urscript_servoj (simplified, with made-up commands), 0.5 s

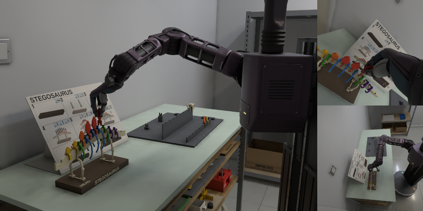R joints 114 26 -119 94 70 -72 97, 592 -103 213, 3 -2 -100, 91 -41 4, 0, tips 13 32 105, 20 45 106, 5 45 106, -9 36 47, -18 35 43. Torso joints 666. Base. Camera 342 908 474, 4 -97 -22, -100 -4 0
servoj([1.9859, 0.4469, -2.0771, 1.6403, 1.2172, -1.2540, 1.6919])
rq_move(255)
set_thumb([0.013, 0.032, 0.105])
set_index([0.020, 0.045, 0.106])
set_middle([0.005, 0.045, 0.106])
set_ring([-0.009, 0.036, 0.047])
set_little([-0.018, 0.035, 0.043])
set_torso([0.666])
set_base([0.000, 0.000, 0.0000])

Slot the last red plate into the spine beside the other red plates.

servoj([1.9836, 0.4529, -2.0792, 1.6557, 1.2079, -1.2546, 1.7040])
set_thumb([0.014, 0.043, 0.101])
set_index([0.019, 0.039, 0.104])
set_middle([0.005, 0.040, 0.103])
set_ring([-0.009, 0.036, 0.046])
set_base([0.000, 0.000, 0.0001])
